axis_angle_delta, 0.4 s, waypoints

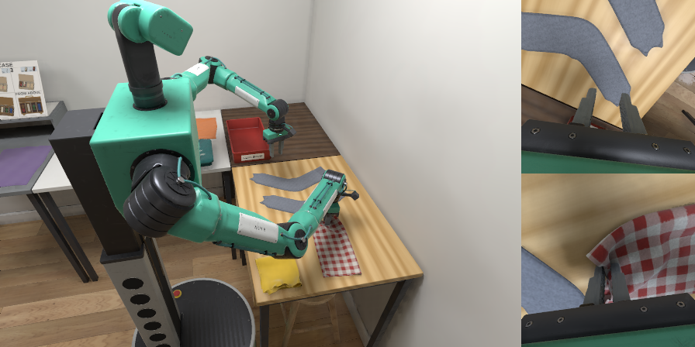R 616 79 814, -1 -4 -100, -12 -99 5, 11. L 464 364 984, 0 0 -100, -95 -32 -1, 34. Base. Camera 188 -718 1739, 15 77 -62, 98 -19 -1

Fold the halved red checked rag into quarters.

right position: -0.1 -0.6 -0.3; rotation: 0.43 -0.45 0.79 0.1; gripper: 0.4
left position: 0.0 0.0 0.0
base: 0.0 0.0 0.0
